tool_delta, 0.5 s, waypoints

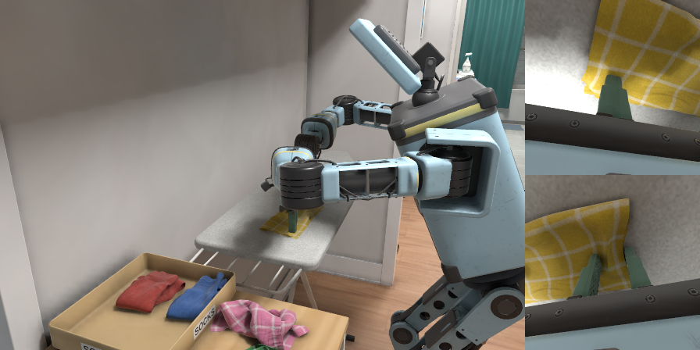R 145 573 1361, -1 100 -3, 44 3 90, 34. L 88 573 1166, -1 100 1, 40 -1 92, 0. Base. Camera 1466, 0 33 95, 100 1 0

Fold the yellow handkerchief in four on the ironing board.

R499495503501500500495 L500498503500500500500 B500500500
